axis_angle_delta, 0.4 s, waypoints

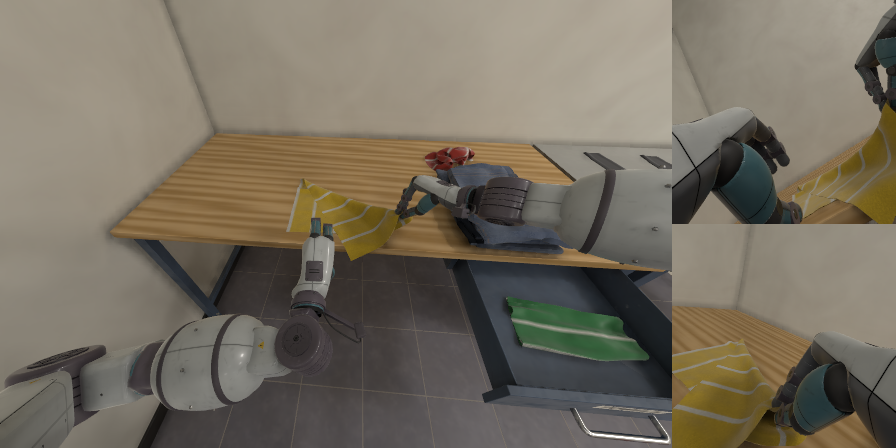R 739 -143 895, 17 44 -88, 87 36 35, 0, tips 18 48 154, 30 60 154, 6 64 154. L 603 73 883, 82 9 -56, -56 -3 -83, 51, tips 22 -22 153, 30 -93 154, 6 -93 154. Base. Head 5 45. Camera 235 7 1328, 70 6 -71, 9 -100 0

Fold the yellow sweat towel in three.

right position: 0.0 0.0 0.0; thumb: 0.7 3.4 -1.4; index: -0.2 -1.9 -0.8; middle: 0.1 -0.9 -0.4
left position: -2.2 -5.2 -5.2; rotation: 0.06 -0.99 0.12 15.4; gripper: 5.1; thumb: 0.0 0.0 0.0; index: 0.0 0.0 0.0; middle: 0.0 0.0 0.0
base: 0.0 0.0 0.0
